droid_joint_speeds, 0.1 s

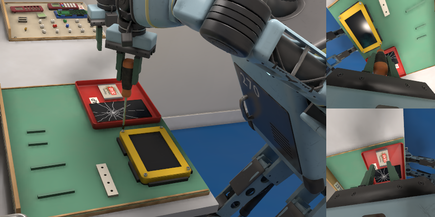R joints 116 74 -74 118 -83 104 -45, 417 -374 162, -2 -1 -100, -100 -1 2, 34. L joints 149 -6 -106 81 123 -78 131, 436 -106 199, 0 0 -100, 78 -63 0, 29. Torso joints 386. Base. Camera 758 813 708, -36 -78 -52, -93 35 13

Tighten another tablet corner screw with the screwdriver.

[0.00, 0.01, 0.00, 0.01, 0.00, 0.00, 0.00, 0.69, 0.01, -0.01, 0.00, 0.01, -0.01, 0.00, 0.05, 1.00, 0.000, 0.000, 0.000, 0.00]
